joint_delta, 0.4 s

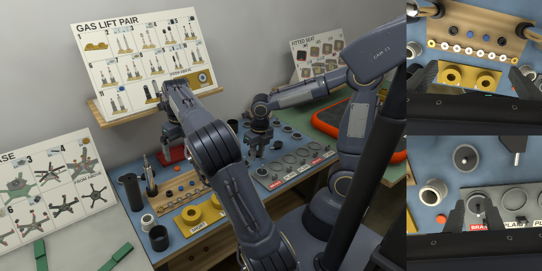R joints -21 15 5 110 -21 66 43, 369 -116 851, 0 0 -100, -12 -99 0, 30. L joints -20 22 -1 76 -19 89 20, 474 161 963, 0 0 -100, 0 -100 0, 110. Torso joints 333. Base. Camera -136 539 1507, 65 -51 -56, -63 -77 -4

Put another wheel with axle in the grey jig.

R522590484408487487468500 L500499500501500500500500 B500500500
